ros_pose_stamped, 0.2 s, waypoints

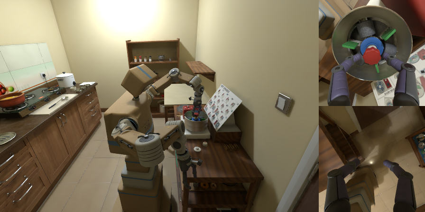R 397 -340 142, 31 -14 -94, -42 -91 0, 57, tips 0 -37 146, 0 37 146. L 454 291 191, -1 1 -100, 61 80 0, 53, tips 0 35 146, 0 -34 146. Base. Camera 337 -877 822, -16 89 -43, 99 16 -4
right_pose: {position: {x: 0.3968, y: -0.3400, z: 0.1420}, orientation: {x: 0.962, y: -0.211, z: 0.169, w: 0.037}}
right_gripper: {position: 0.0574}
right_thumb: {thumb_x: 0.0000, thumb_y: -0.0373, thumb_z: 0.1458}
right_index: {index_x: 0.0000, index_y: 0.0367, index_z: 0.1464}
left_pose: {position: {x: 0.4541, y: 0.2905, z: 0.1912}, orientation: {x: -0.320, y: -0.947, z: -0.002, w: 0.005}}
left_gripper: {position: 0.0527}
left_thumb: {thumb_x: 0.0000, thumb_y: 0.0350, thumb_z: 0.1457}
left_index: {index_x: 0.0000, index_y: -0.0342, index_z: 0.1461}
base: {forward: 0.0000, left: 0.0000, turn_left: 0.000}

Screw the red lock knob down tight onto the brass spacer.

right_pose: {position: {x: 0.3969, y: -0.3393, z: 0.1425}, orientation: {x: 0.962, y: -0.211, z: 0.169, w: 0.036}}
right_gripper: {position: 0.0575}
right_thumb: {thumb_x: 0.0000, thumb_y: -0.0379, thumb_z: 0.1458}
right_index: {index_x: 0.0000, index_y: 0.0364, index_z: 0.1463}
left_pose: {position: {x: 0.4537, y: 0.2911, z: 0.1907}, orientation: {x: -0.064, y: -0.998, z: -0.001, w: 0.006}}
left_gripper: {position: 0.0537}
left_thumb: {thumb_x: 0.0000, thumb_y: 0.0357, thumb_z: 0.1458}
left_index: {index_x: 0.0000, index_y: -0.0354, index_z: 0.1462}
